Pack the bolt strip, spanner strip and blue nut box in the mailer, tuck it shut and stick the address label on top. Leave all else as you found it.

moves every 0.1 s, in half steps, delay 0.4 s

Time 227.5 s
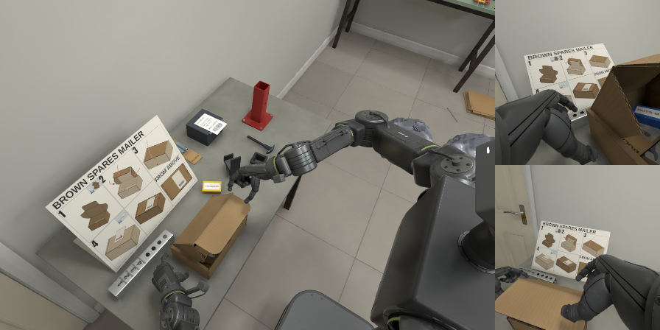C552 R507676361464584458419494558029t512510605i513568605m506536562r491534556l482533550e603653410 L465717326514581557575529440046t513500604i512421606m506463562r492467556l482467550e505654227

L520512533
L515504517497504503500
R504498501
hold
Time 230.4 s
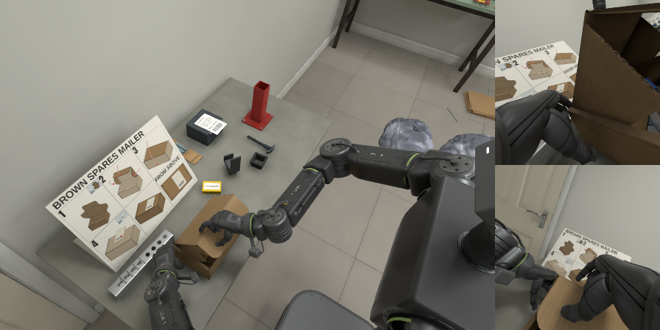C552 R490695338447584488422457546030t512509605i513568605m506536562r491534556l482533550e583666390 L464727338517590540544530415046t513500604i512421606m505463563r492467556l482467550e498649251

R502532500520500533500t500502499
R509530498514500528500 Lm500500499
R513528497512500521500
R513528497511502517500
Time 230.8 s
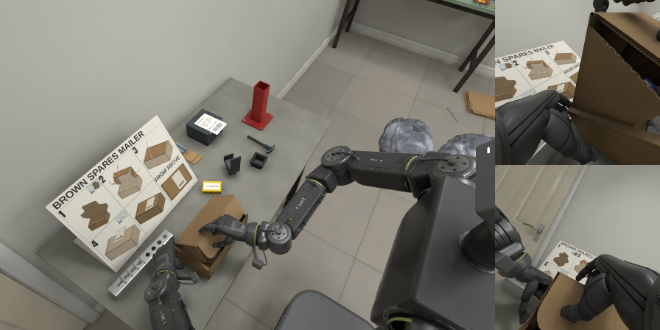C552 R489699339429570499435435539030t513509605i513568605m506536562r491534556l482533550e585671387 L465726338517590540544530415046t513500604i512421606m505464563r492467556l482467550e498649251

R511528496509502514500t499500500
R511530496507500514500
R511528496506500511500t498499501r501500499
R513526497497500495500e519522488
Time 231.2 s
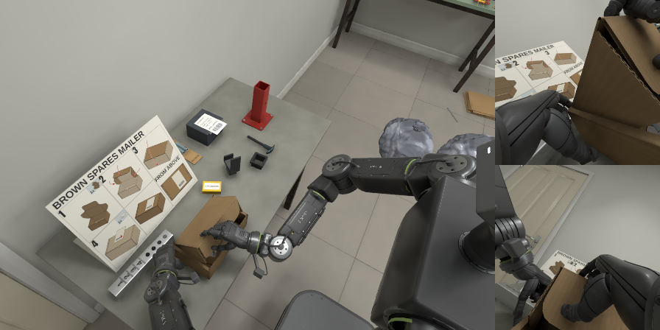C552 R490704339418557505447421531029t514511604i513569605m506536562r491534556l482533550e587676383 L465726338517590540544530415046t513500604i512421606m505464562r492467556l482467550e498649251

R515524495486500479500i500498500 L502498500
R515520497480500467500 L492490498
R513518497477500464500t499502500 L482480496
R511518496477500462500t501508499i501491499m500500499l500500499 L479464485
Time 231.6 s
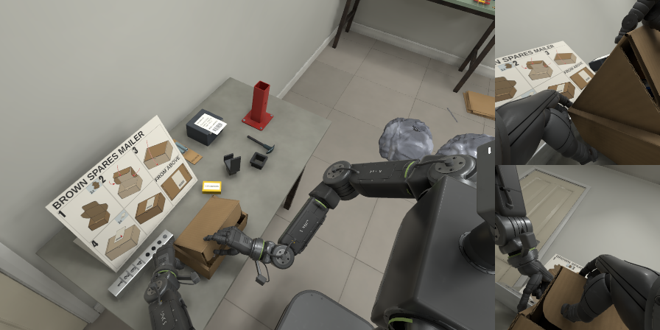C552 R492708337413549508454415527029t513511604i513570605m506536562r491534556l482533550e588679380 L465726338517590540544530415046t513500604i512421606m505463562r492467556l482467550e498649251

R509518498477500462500t501515498i501483499m500500497r499500498l500500498 L481454475
R506518499477500462500t501518497i501480498e493486515 L485446466
R507516497477500462500t500493500i499503500m500500501r499500501l500500501e489482514 L488442463
R507518497477500464500i499509500r500500502e487482512 L490442461
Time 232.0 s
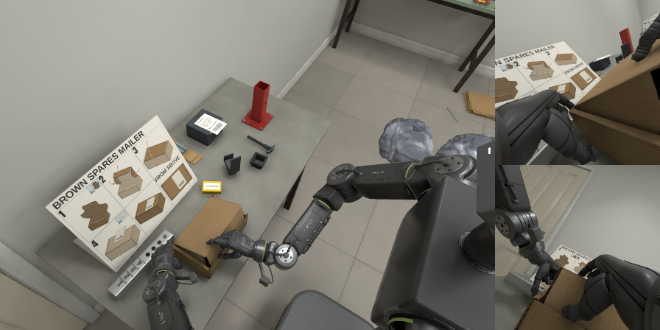C552 R495712336422563503442426535031t512510605i513572605m506536562r492533555l482533550e592681380 L463725338517590540544530415046t513500604i512421606m505464562r492467556l482467550e498648252

R507520497479500465500i499513501 L492444463
R504524501484500472500i499507500 L495462474
R502520500488500479500
R500514502492500488500
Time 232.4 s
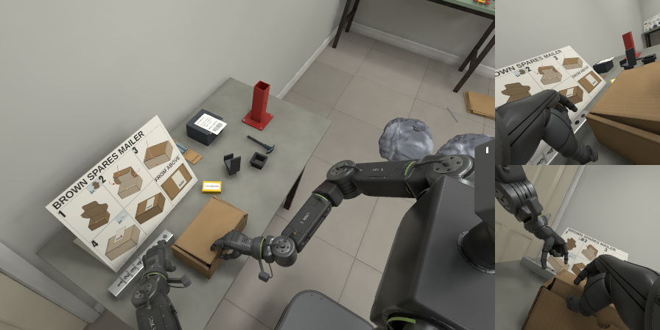C552 R496716335439579493427447544011t513524603i513559605m506536560r491533553l482533548e591680382 L460716332517590540544530415046t513500604i512421606m505464562r492467556l482467550e496641246

R502504502i500499500
R502492502499500496500
R500478502497500495500i500496500
R500458502497500493500i499496500
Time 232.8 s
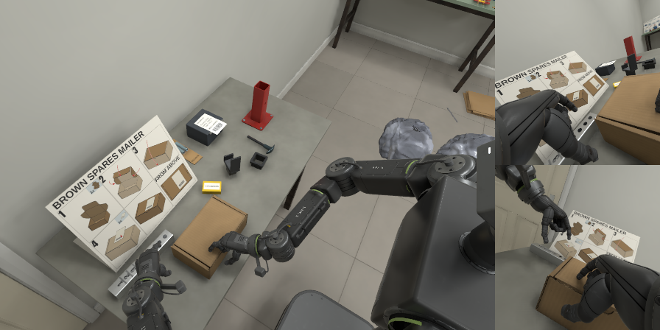C552 R497720334454587484419466548032t513510604i512573605m506536562r492533555l482533550e590678383 L458709327517590540544530415046t513500604i512421606m505464562r492467556l482467550e496634241

R502442500495500493500i500497500e483472521 L504496501
R502424500494500490500e478464524
R502418500492500488500e475460523
R502438500494498490500
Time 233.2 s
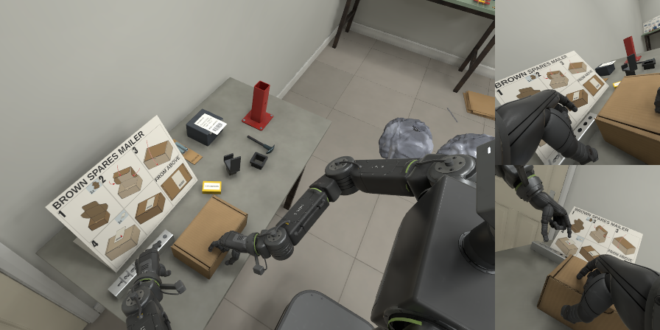C552 R497719334457588482418470549032t513510604i513572605m506537562r492533555l482533550e589677384 L458709327517590540544530415046t513500604i512421606m505464562r492467556l482467550e495634241

R502468500
hold
hold
hold
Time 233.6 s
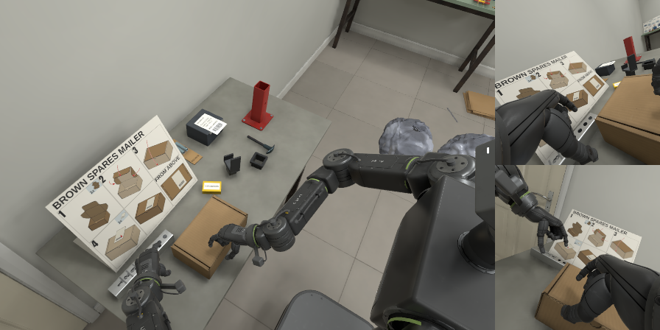C552 R497707334462590479417476550030t513510604i512569605m506537562r492533555l482533550e586671387 L458709327517590540544530415046t513500604i512421606m505464562r492467556l482467550e495634241

hold
Rt500498501i501503501m499500504
Rt500492501i503507501m499502517
Rt500486500i504515500m499520535
Rt501487500i505514499m500546538
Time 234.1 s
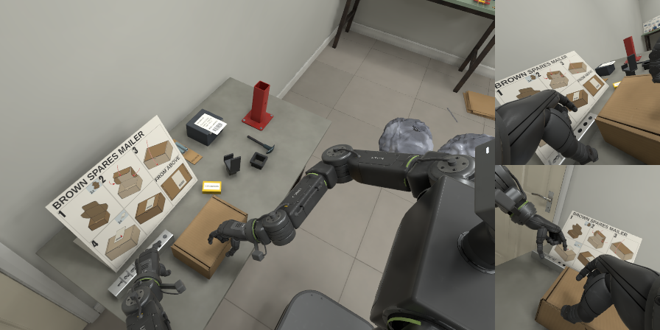C552 R497703334464591477416479550030t513510604i512569605m506537562r492533555l482533550e585669389 L458709327517590540544530415046t513500604i512421606m505464562r492467556l482467550e495634241

Rt500488499i505510499m501545526
Rt500492499i503505499m501534509
Ri502504499m501517500
hold
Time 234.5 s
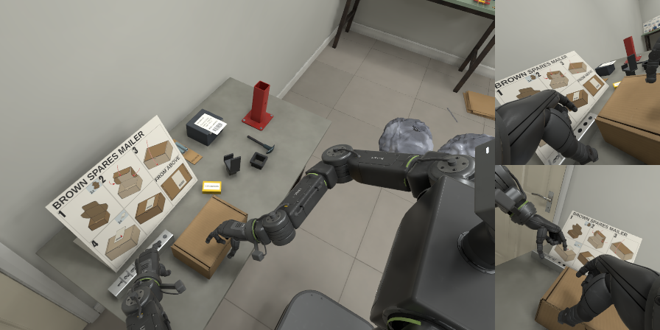C552 R497704334464591477416479550049t513500605i516580606m504544589r492533555l482533550e585669389 L458709327517590540544530415046t513500604i512421606m505464562r492467556l482467550e495634241

hold
hold
R512498521t500509501i500493501m500496500 L502480500
R521498545500498502500t500515501i500488501m500490500 L502458500
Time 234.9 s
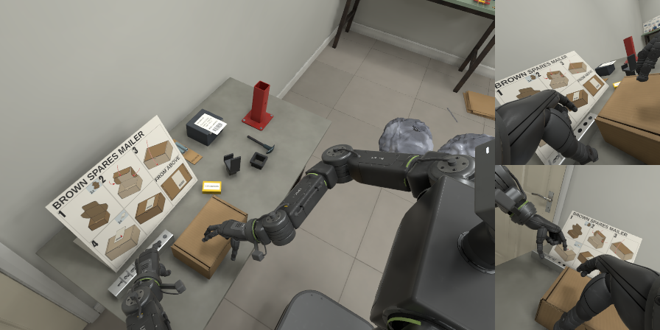C552 R497704334464591477416479550080t513490603i520588605m505587606r492533555l482533550e585669389 L458709327517590540544530415046t513500604i512421606m505464562r492467556l482467550e495634241

R531496572499494506500t500515501i500487501m500488500 L502436500
R539496592499492506500t500513500i500489500m500488500e572474567 L504428501
R545498606500492508500t500513500i500489500m500488500e583466571 L504446501
R547500613502490509500t500508500i500489500m500488500e590460566 L504472501
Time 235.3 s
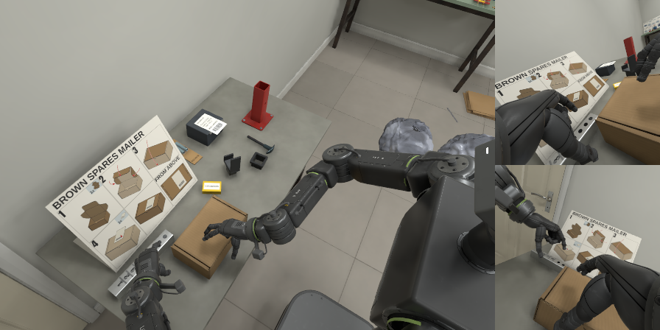C552 R498704336464591478416479550079t513494604i520585605m505588605r492533555l482533550e585669389 L458708327517590540544530415046t513500604i512421606m505464562r492467556l482467550e495634241

R548500617506490510500t500507500i500489500m500488500e594458559
R548502617508490510500t500504500i500495500m500495500e594460549
R548504617512488513500i500496500m500495500e592462538 L502498498
R549506615513488515500t500501500m500499500e588466529
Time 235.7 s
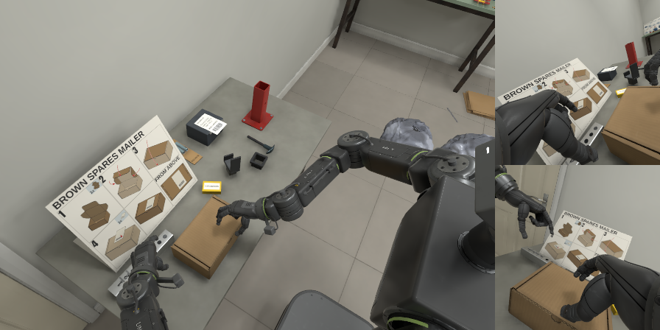C552 R504703353461589476415475546047t513511605i520570606m505572605r492533555l482533550e597666400 L458697327517590540544530415046t513500604i512421606m505464562r492467556l482467550e495625238

R551508615517490516500t500506499i500495499m500495499r500501499l500500499
R551510615519492516500t500501500i500498500m500499500r500501500l501500500
R549508615519492516500t500508499i500496499m500496499r500500499l501500499
R549510615519494518500t500498500i500502500m500500501r500500501l500500501
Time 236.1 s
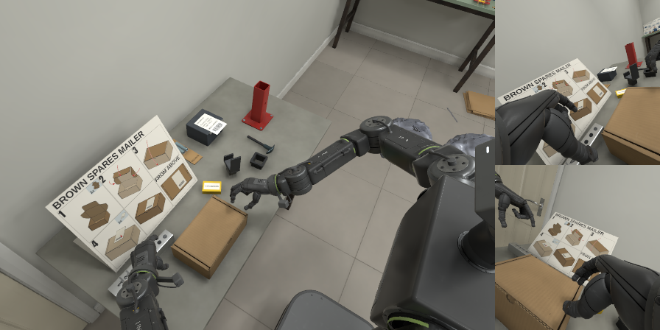C552 R512704374457587478414467538034t513516605i520562606m505563605r492533555l482533550e615658410 L458697327517590540544530415046t513500604i512421606m505464562r492467556l482467550e495624238

R547510614519498518500
R547512614519502518500m500501500
R543514616520506521500
R542518618520510521500
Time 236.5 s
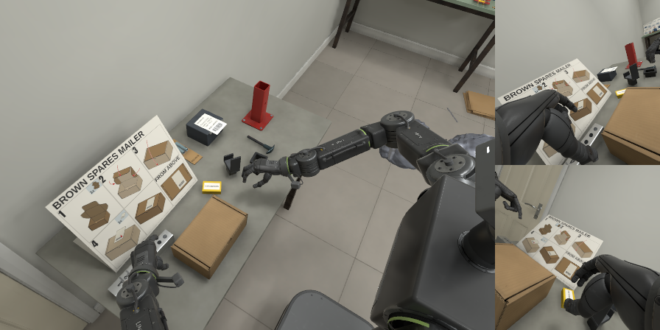C552 R521705396449585485416454529026t513521604i520558605m505560605r492534555l482533549e630654413 L458696327517590540544530415046t513500604i512421606m505464562r492467556l482467550e495624238

R540522619522514521500
R538524619526518522500
R536526618529520525500
R532528609529520525500
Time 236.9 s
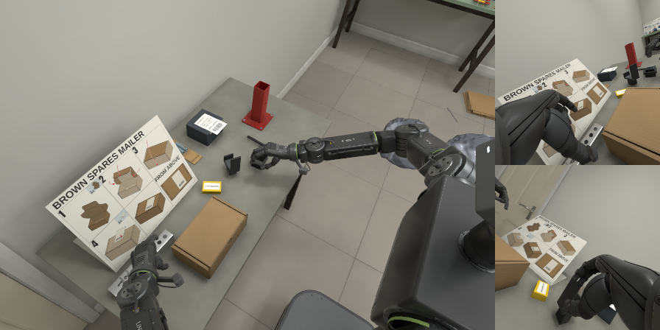C552 R527707417439579494422441522031t513517604i520561605m505561605r492534556l482533550e642661408 L458696327517590540544530415046t513500604i512421606m505464562r492467556l482467550e495624238

R521522572519514516500
R509512533
R500502508503504503500
hold
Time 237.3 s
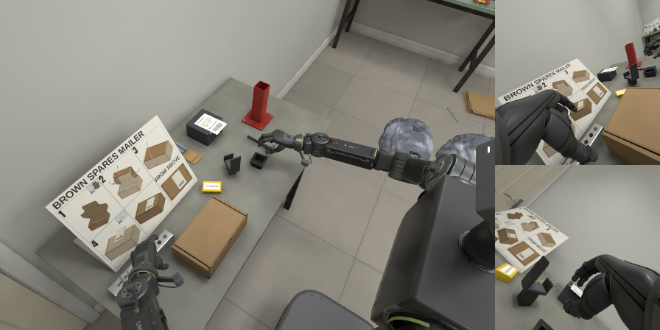C552 R534710439429569512433428518031t513517604i520561605m505561605r492534556l482533550e642678394 L458696327517590540544530415046t513500604i512421606m505464562r492467556l482467550e495624238

hold
hold
hold
R499498496
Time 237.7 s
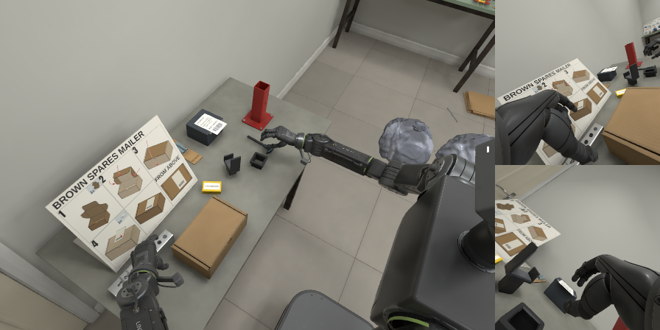C552 R535713446426564519438423516031t513517604i520561605m505561605r492534556l482533550e636684388 L458697327517590540544529415046t513500604i512421606m505464562r492467556l482467550e495624238

L500498498
hold
hold
R500498498
hold
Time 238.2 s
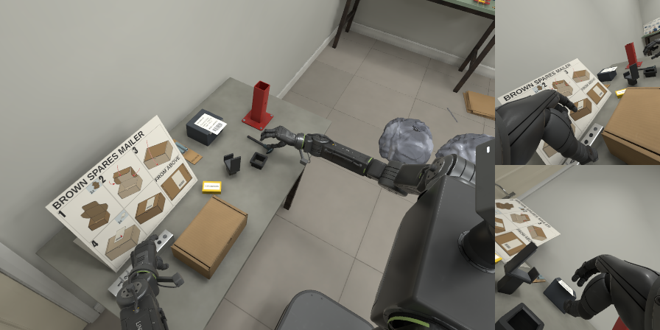C552 R535713446426564520438423517031t513517604i520561605m505561605r492534556l482533550e636684388 L458697327517590540544529415046t513500604i512421606m505464562r492467556l482467550e495624238

hold
B503500500
B511500501
B523499501
B535499501
B543499502
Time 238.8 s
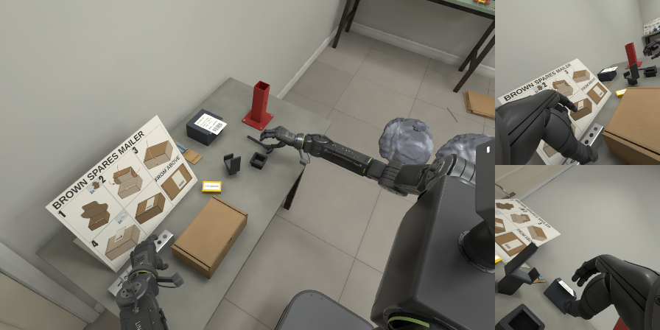C552 R535713446426564520438423517031t513517604i520561605m505561605r492534556l482533550e636684388 L458696327517590540544529415046t513500604i512421606m505464562r492467556l482467550e495624238

B548499503
B549499503
B547499502
B541499502
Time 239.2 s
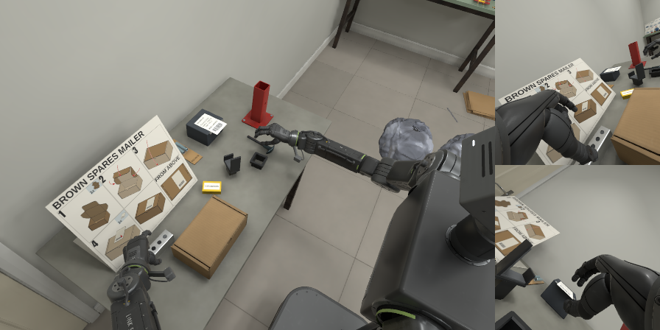C552 R527712450426564520438423516031t513517604i520561605m505561605r492534556l482533550e628684393 L451696331517590540544530415046t513500604i512421606m505464562r492467556l482467550e487624244

L505496497 B533499502
B522499501
B510499500
hold
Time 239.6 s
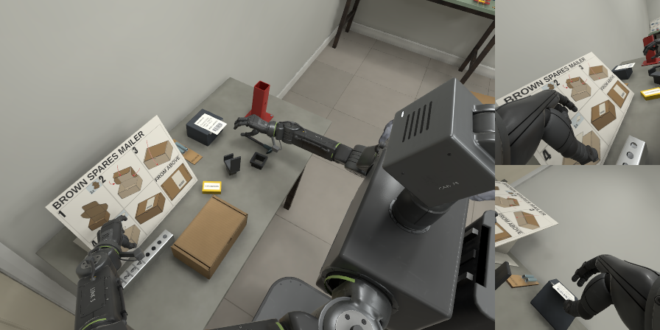C552 R507713461426564519438424516031t513517604i520561605m505561605r492534556l482533550e610684405 L432697342517590540545529416046t513500604i512421606m505464562r492467556l482467550e470624253

hold
hold
hold
hold
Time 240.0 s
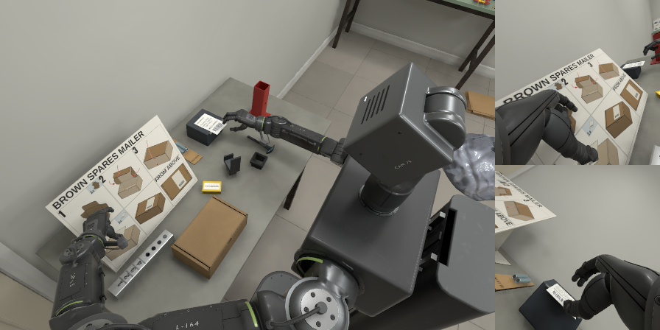C552 R498713467426565519437424516031t513517604i520561605m505561605r492534556l482533550e601684410 L423697347517590540545529416046t513500604i512421606m505464562r492467556l482467550e462624258

hold
hold
R503524495
R503550495500502500500
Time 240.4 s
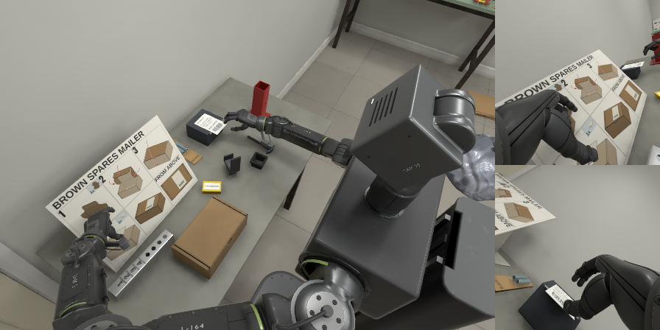C552 R499712466426564519438423516031t513517604i520561605m505561605r492534556l482533550e601684410 L424696347516590540545530416046t513500604i512421606m505464562r492467556l482467550e462624259

R501548496
hold
hold
hold
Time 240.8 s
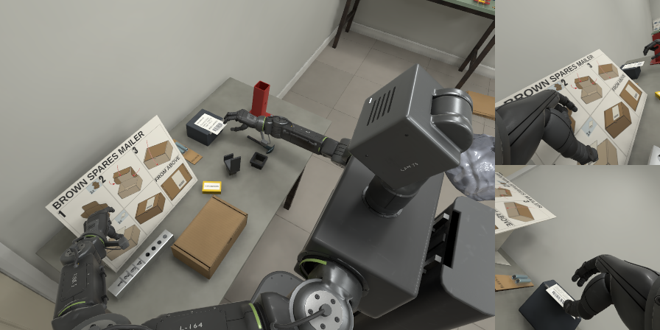C552 R499714466426564519438423516031t513517604i520561605m505561605r492534556l482533550e600685410 L424696347516590540545530416046t513500604i512421606m505464562r492467556l482467550e462624259

hold
hold
R502498500
hold
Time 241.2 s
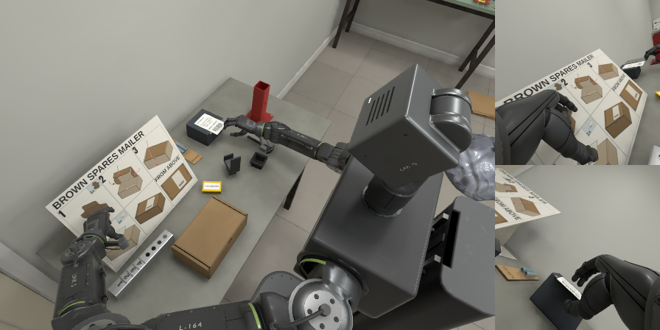C552 R499720466426564519438423516031t513517604i520561605m505561605r492534556l482533550e597687407 L424697347517590540545529416046t513500604i512421606m505464562r492467556l482467550e462624259

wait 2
R486502509t500502500i500498500m500498500
R468508518t500505500i500496500m500496500
R456508523m500496500
R456506523i500496500m500496500
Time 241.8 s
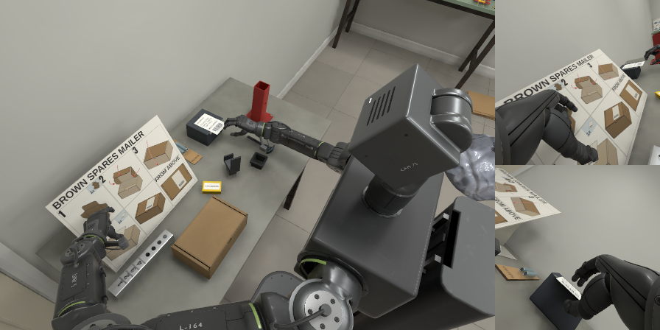C552 R499720466426564519438423516031t513517604i520561605m505561605r492534556l482533550e597687407 L424696347517590540545529416046t513500604i512421606m505464562r492467556l482467550e462624259

R470500516t500503500i500496500m500496500
Rt500503500i500496500m500496500
Ri500496500m500496500
Rt500503500i500496500m500496500
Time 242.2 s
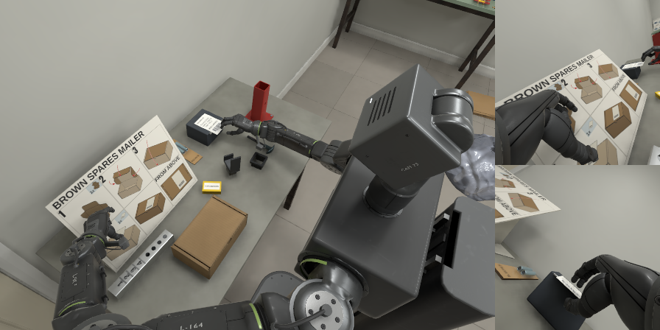C552 R494721469426564519438423516024t513521604i520558605m505558605r492534556l482533550e590686409 L424696347516590540545529416046t513500604i512421606m505464562r492467556l482467550e462624259

Rt500503500i500496500m500496500
Rt499503500i500496500m500496500
Rt499503500i500495500m500495500
Rt500504500i500495500m500495500
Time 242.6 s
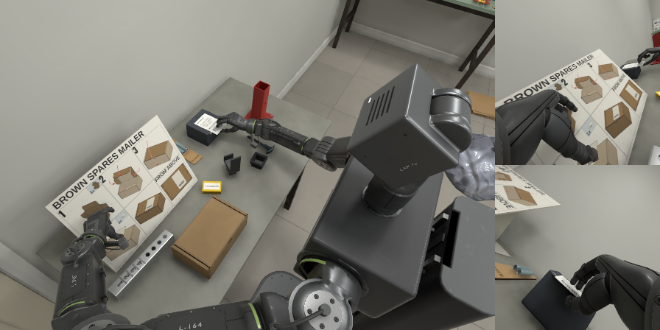C552 R490721471426564519438423516016t513524604i520553605m505553605r492534556l482533550e585685410 L424696347517590540545530416046t513500604i512421606m505464562r492467556l482467550e462624258

Ri500495500m500495500
Rt500504500i500495500m500495500
Rt500502499i499499499m500498499
Rt501507497i499498498m499497497r500500498l501500498
